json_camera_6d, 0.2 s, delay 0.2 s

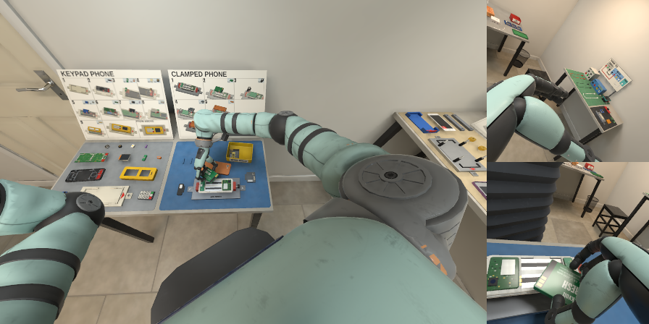R -130 52 635, 30 73 62, -58 65 -49, 26, tips 13 14 91, 13 66 92, 5 38 52. L -597 74 46, -94 -16 29, 26 -89 37, 81, tips 13 10 103, 18 -89 104, 3 -89 105. Base. Head -31 53. Camera 1459, 2 -57 -82
{"right": {"position": [-0.130, 0.052, 0.635], "rotation": [0.757, 0.210, -0.619, -0.580, 0.651, -0.488], "gripper": 0.026, "thumb": [0.013, 0.014, 0.091], "index": [0.013, 0.066, 0.092], "middle": [0.005, 0.038, 0.052]}, "left": {"position": [-0.597, 0.074, 0.046], "rotation": [-0.202, -0.426, -0.882, 0.263, -0.891, 0.370], "gripper": 0.081, "thumb": [0.013, 0.010, 0.103], "index": [0.018, -0.089, 0.104], "middle": [0.003, -0.089, 0.105]}, "base": [0.000, 0.000, 0.000], "head": [-0.538, 0.924]}

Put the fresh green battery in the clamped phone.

{"right": {"position": [-0.123, 0.063, 0.628], "rotation": [0.856, 0.045, -0.515, -0.371, 0.748, -0.551], "gripper": 0.011, "thumb": [0.013, 0.019, 0.089], "index": [0.014, 0.059, 0.090], "middle": [0.005, 0.038, 0.053]}, "left": {"position": [-0.597, 0.074, 0.046], "rotation": [-0.202, -0.426, -0.882, 0.263, -0.891, 0.370], "gripper": 0.081, "thumb": [0.013, 0.010, 0.103], "index": [0.018, -0.089, 0.104], "middle": [0.003, -0.089, 0.105]}, "base": [0.000, 0.000, 0.000], "head": [-0.538, 0.924]}
